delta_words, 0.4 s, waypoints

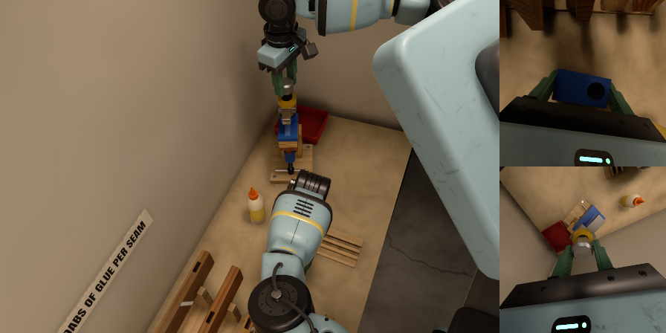R 5 588 690, 1 100 0, -64 1 -77, 37. L -28 869 383, -33 85 -40, -77 0 64, 85. Base. Camera 903, -10 78 61, 99 13 0

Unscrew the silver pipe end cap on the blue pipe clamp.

R up 2 ccw 56 close 11 L right 1 down 7 tipaway 0 close 12 B500500500
